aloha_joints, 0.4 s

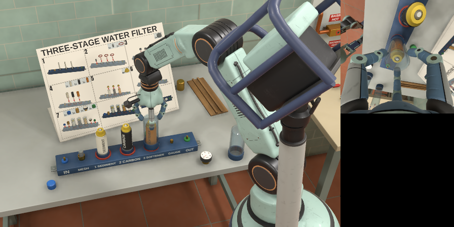R joints 28 26 100 4 48 35, 433 -239 159, 0 0 -100, 40 -92 0, 53, tips 0 -34 147, 31 17 147, -30 17 147. Torso joints 290. Base. Camera -3 930 1266, 22 -72 -65, -95 -30 1
[0.497, 0.454, 1.743, 0.073, 0.843, 0.620, 0.37, 0.000, -0.034, 0.147, 0.031, 0.017, 0.147, -0.030, 0.017, 0.147, 0.290, 0.000, 0.000, 0.000]

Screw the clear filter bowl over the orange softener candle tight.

[0.496, 0.456, 1.739, 0.075, 0.847, 1.062, 0.25, 0.000, -0.024, 0.144, 0.018, 0.010, 0.143, -0.017, 0.010, 0.143, 0.290, 0.000, 0.000, 0.000]
